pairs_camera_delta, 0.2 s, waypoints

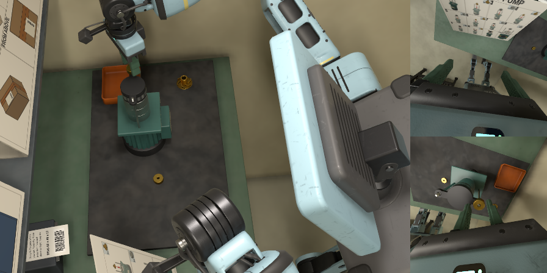R -178 -173 1388, 4 54 84, -54 -69 48, 35. L 12 223 900, 4 54 84, -22 -82 54, 110. Base. Camera 1337, -4 -54 -84

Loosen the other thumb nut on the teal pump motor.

R: position x=+1 y=+4 z=+7 rotation rx=+0.0 ry=+0.4 rz=+0.6 | L: position x=+0 y=+0 z=+0 | base forward=+0 left=+0 turn_left=+0.0
